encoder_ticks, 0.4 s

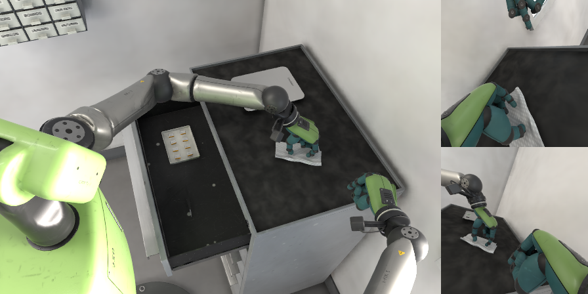R joints 90 20 -106 54 -10 41 115, 690 29 259, -6 56 -83, 46 75 47, 0, tips 21 44 80, 18 48 125, 6 43 74, -10 40 66, -22 38 60. L joints 64 45 -62 87 66 -61 9, 649 216 176, 0 0 -100, -88 48 0, 23, tips 15 -20 124, 15 -73 125, 7 -43 75, -10 -40 66, -21 -39 60. Camera 230 -289 1049, 18 56 -81, 95 -30 0
3073,2273,844,2667,1935,2512,3358,0,21,44,80,18,48,125,6,43,74,-10,40,66,-22,38,60,2775,2556,1342,3035,2798,1356,2150,23,15,-20,124,15,-73,125,7,-43,75,-10,-40,66,-21,-39,60

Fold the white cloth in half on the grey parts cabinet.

3072,2273,844,2667,1935,2512,3358,0,22,45,81,17,48,125,6,43,74,-10,40,66,-22,38,60,2775,2556,1341,3034,2797,1356,2149,11,15,-29,124,15,-67,125,7,-43,75,-10,-40,66,-21,-39,60
